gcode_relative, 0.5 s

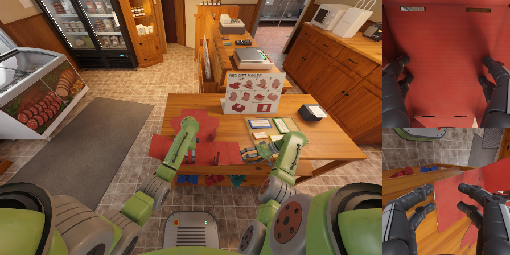R 427 -317 901, 1 62 -78, 1 78 62, 40, tips 19 -28 147, 18 28 147, -18 27 147, -18 -28 147. L 488 5 876, 0 0 -100, 100 -2 0, 121, tips 19 68 146, 18 -68 146, -18 -68 146, -18 68 146. Base. Head 0 52. Camera 105 -2 1597, 62 0 -78, 0 -100 0

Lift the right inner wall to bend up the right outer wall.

T1 G91 G1 X-4.9 Y30.9 Z-21.0 A0.2 B0.0 C0.1 S39.9
T2 G91 G1 X0.0 Y0.0 Z0.0 A0.0 B0.0 C0.0 S105.4
